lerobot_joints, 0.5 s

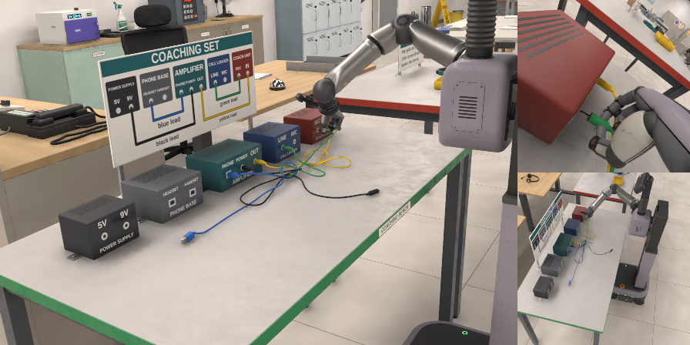R joints 118 17 40 91 92 82 -17, 546 -155 32, 26 -3 -97, -10 -100 0, 0, tips 14 30 89, 16 47 90, 4 34 54, -8 34 52. Torso joints 677. Base. Camera -310 1413 546, 55 -76 -34, -82 -57 -6
{"j1.pos": 118.0, "j2.pos": 17.2, "j3.pos": 40.1, "j4.pos": 90.7, "j5.pos": 91.9, "j6.pos": 81.5, "j7.pos": -16.8, "grip.pos": 0, "thumb_x.pos": 13.6, "thumb_y.pos": 30.3, "thumb_z.pos": 89.0, "index_x.pos": 15.8, "index_y.pos": 47.1, "index_z.pos": 90.5, "middle_x.pos": 4.5, "middle_y.pos": 34.0, "middle_z.pos": 53.8, "ring_x.pos": -8.3, "ring_y.pos": 33.6, "ring_z.pos": 51.5, "t1.pos": 677.3, "forward.pos": 0.0, "left.pos": 0.0, "turn_left.pos": 0.0}

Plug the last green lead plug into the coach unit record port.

{"j1.pos": 117.1, "j2.pos": 16.8, "j3.pos": 40.0, "j4.pos": 88.2, "j5.pos": 92.1, "j6.pos": 81.5, "j7.pos": -18.0, "grip.pos": 0, "thumb_x.pos": 18.9, "thumb_y.pos": 55.7, "thumb_z.pos": 68.7, "index_x.pos": 22.1, "index_y.pos": 21.4, "index_z.pos": 66.9, "middle_x.pos": 4.2, "middle_y.pos": 33.3, "middle_z.pos": 53.2, "ring_x.pos": -8.3, "ring_y.pos": 33.6, "ring_z.pos": 51.4, "t1.pos": 677.3, "forward.pos": -0.2, "left.pos": 0.0, "turn_left.pos": 0.0}
